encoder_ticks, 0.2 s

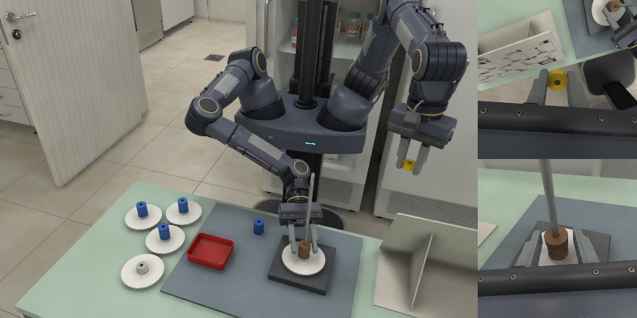R joints 6 94 43 90 6 -62 110, 600 120 78, 87 31 -38, 33 -94 0, 43. L joints -16 38 -36 58 2 85 141, 567 312 356, 0 0 -100, -43 -90 0, 25. Torso joints 527. Base. Camera 1296 189 824, -78 -27 -56, -32 95 -2
2119,3115,2538,3072,2113,1343,3296,43,1867,2481,1635,2705,2068,3015,3657,25,527,0,0,2048

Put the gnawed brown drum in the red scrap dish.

2118,3115,2539,3069,2115,1345,3295,3,1867,2482,1635,2705,2068,3015,3657,0,527,0,0,2048
